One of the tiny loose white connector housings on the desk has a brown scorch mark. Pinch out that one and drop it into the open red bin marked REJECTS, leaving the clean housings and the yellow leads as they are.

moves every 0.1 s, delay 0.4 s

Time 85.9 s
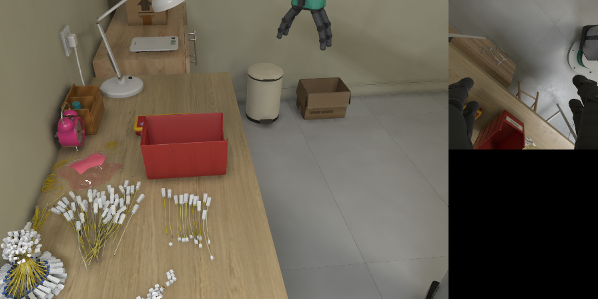C537 R563598521500600500577500436126t518426647i518574647m482574647r482426647e579537502

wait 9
Rt500501500i500499500m500499500r500501500
R497500497500498501500t500509500i500491500m500491500r500509500
R493500493500495502500t500512500i500488500m500488500r500512500
R486500487500491503500t500511500i500489500m500489500r500511500
R479500480500486505500t500508499i500490499m500490499r500510499
R472499472501481507500t500506500i500489500m500489500r500511500
R466499466501477508500t500505500i500489500m500489500r500511500
R463498461501475509500t500506500i500488500m500488500r500512500
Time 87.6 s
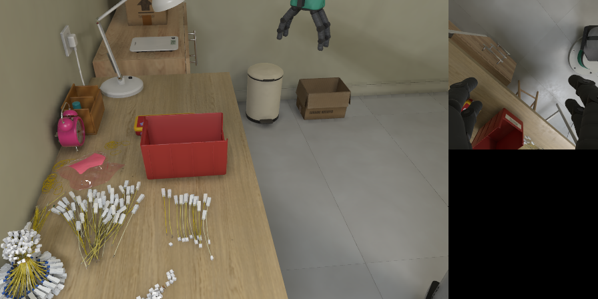C537 R562598520498600500579501439116t518434647i518566647m482566647r482434647e579537500

R461497459502473510500t500507500i500489497m500489497r500511497
R462496457503473510500t500508500i500489492m500489492r500511492
R462495455503474511500t500508500i500488486m500488486r500512486
R462495454503474511500t500509497i500488487m500488487r500512487
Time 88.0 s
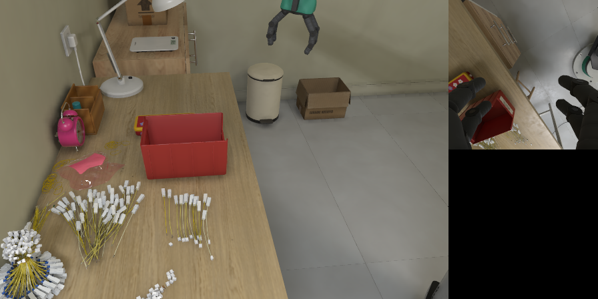C537 R550598508489599499592510463094t518443647i518553647m482553647r482447647e573537490

R463494454503474511500t500509493i500489491m500489491r500511491
R464493453503474511500t500509490i500489496m500489496r500511496
R465493452504474511500t500512487i500490499m500490499r500510499
R466492450505475512500t500511490i500489499m500489499r500511499
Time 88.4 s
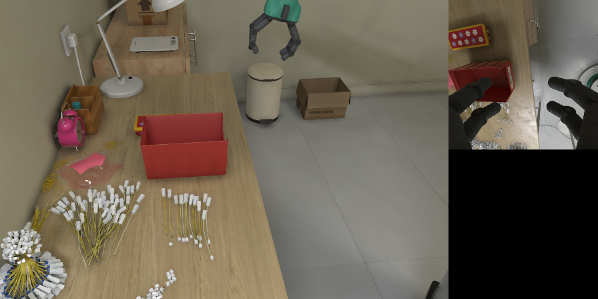C537 R532597489475597496597525503070t518452647i518538640m482538640r482462640e566537475

R467491449505475512500t500509494i500495500m500495500r500505500
R468490449505475513500t500506498i500496500m500496500r500504500
R469490448505476513500t500505500i500498500m500498500r500502500
R470489447506476513500t500505500
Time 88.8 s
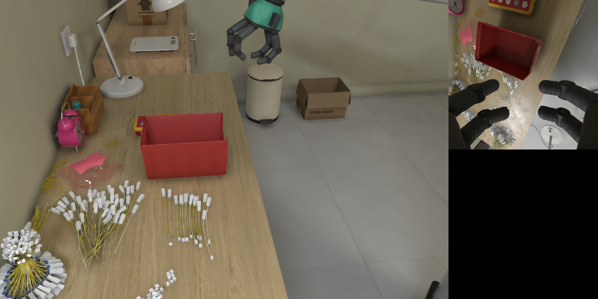C537 R515594468463592489582538542044t518465637i518525631m482525631r482475631e559537460

R471489446506476514500t500507500
R473488446506477514500t500506500
R474487446506477514500t500503498i500496498m500496498r500504498
R475487445506477515500t500502500i500499500m500499500r500501500
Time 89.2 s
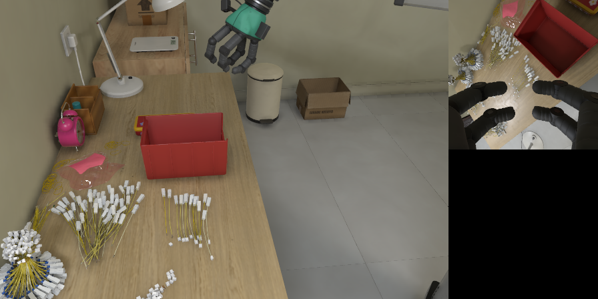C537 R500590445452586481553546572028t518475631i518518631m482518631r482482631e552537445

R476486444507478516500t500502499i500496499m500496499r500504499
R478485443507479516500t500501501i500502501m500502501r500498501
R480485444506479516500
R481485445506480516500
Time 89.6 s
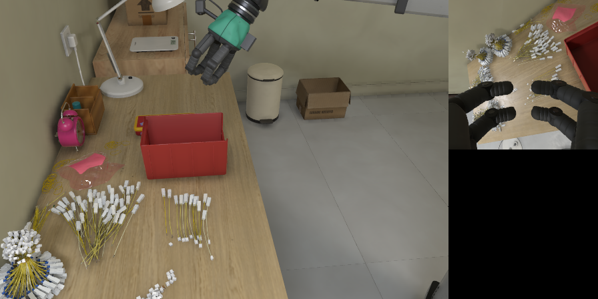C537 R488584421444577470514544589019t518482630i518517630m482517630r482483630e545537429

R482485445506481517500
R484485449506483516500
R487486455505485515500
R490488461504487513500
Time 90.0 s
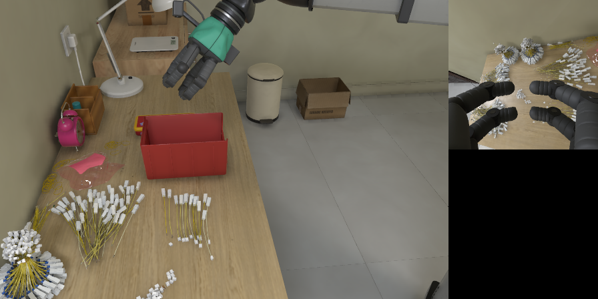C537 R478578395438567459475533591017t518483630i518516630m482516630r482484630e539537414

R492490467504489511500
R493492474503492509500
R495493480502494507500
R497495487501496504500
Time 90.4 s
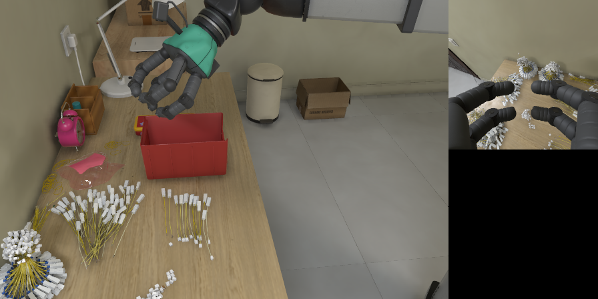C537 R470572373436557448446515583019t518483631i518517630m482517630r482483630e534537400

R498497492500497503500
hold
hold
R500500500500500500500
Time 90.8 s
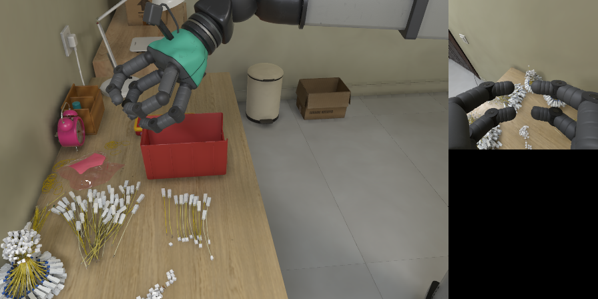C537 R467568360436551443434502575019t518483631i518517630m482517630r482483630e532537392

hold
hold
R500502500
R500505500
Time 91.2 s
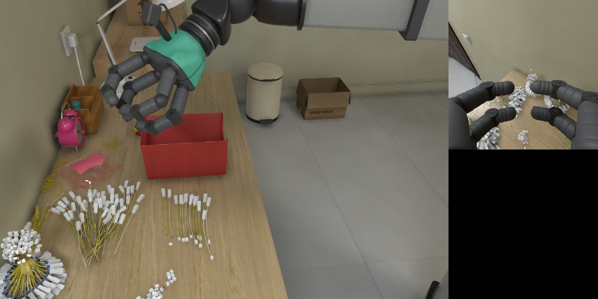C537 R467567358436549441432500574019t518483631i518517630m482517630r482483630e531537391

R500508500e500508500
R500512500e500512500
R500515500e500515500
R500518500e500518500
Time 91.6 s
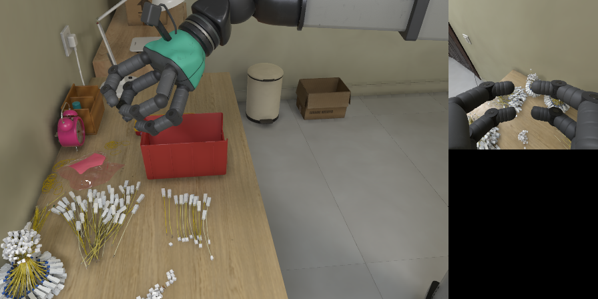C537 R467568358436550441432500574019t518483631i518517630m482517630r482483630e531537391

R500521500e500520500
R500525500e499522499
R500527500e499522499
R500527500e499522499
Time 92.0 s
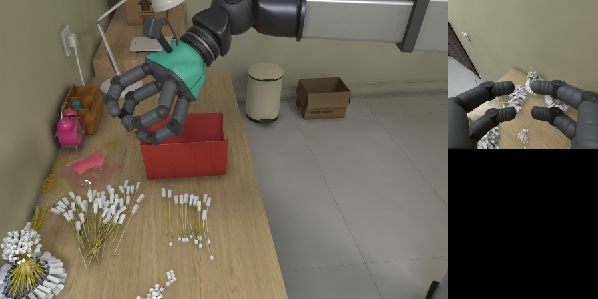C537 R467573358436550441432500574019t518483631i518517630m482517630r482483630e531542391

R500526500e499522499
R500525500e500521499
R500526500e500522499
R500525500e500522500
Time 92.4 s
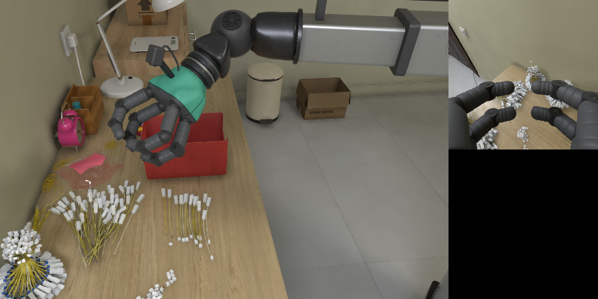C537 R467583358436550442432500574019t518483631i518517630m482517630r482483630e531552391

R500524500e500522500
R500524500e500522500
R500524500e500522500
R500525500e500522500
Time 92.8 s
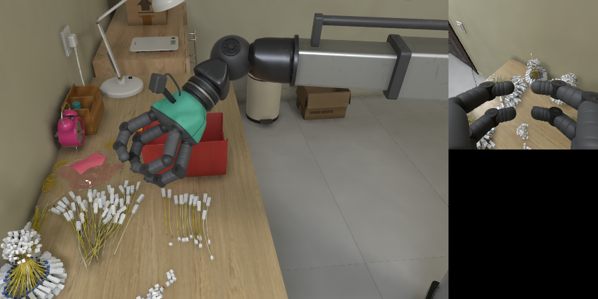C537 R467593358437551442432500574019t518483631i518517630m482517630r482483630e530562391

R500525500e500522499
R500525500e500522499
R500525500e500522499
R500524500e500522500
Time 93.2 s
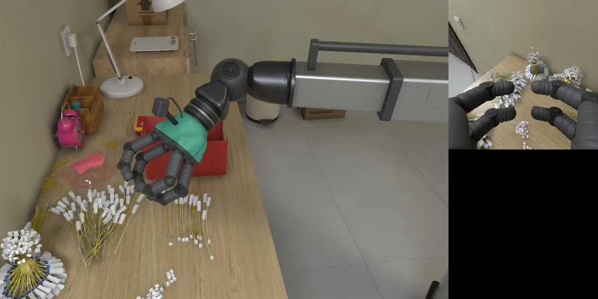C537 R467603358437551442432500574019t518483631i518517630m482517630r482483630e530572391

R500524500e500522500
R500525500e500522500
R500525500e500522499
R500525500e500522499
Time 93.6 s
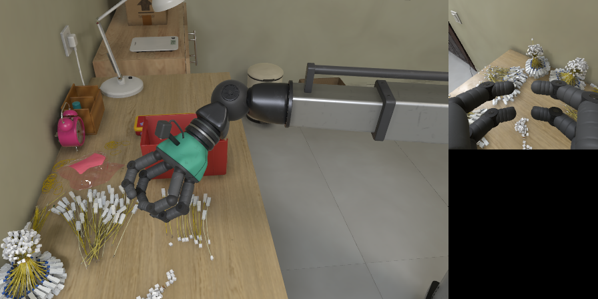C537 R467613358437551442432500574019t518483631i518517630m482517630r482483630e530582391

R500525500e500522500
R500525500e500522500
R500524500e500522500
R500525500e500522500
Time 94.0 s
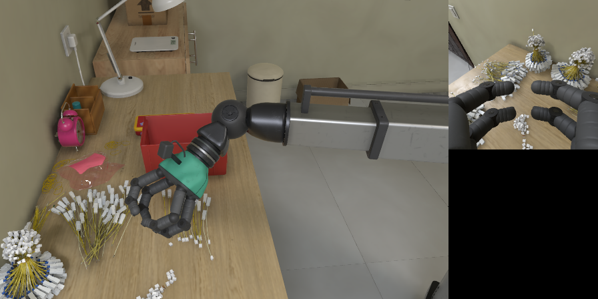C537 R467623358437551442432500574019t518483631i518517630m482517630r482483630e530592391

R500524500e500522500
R500524500e500522500
R500524500e500522500
R500525500e500522500
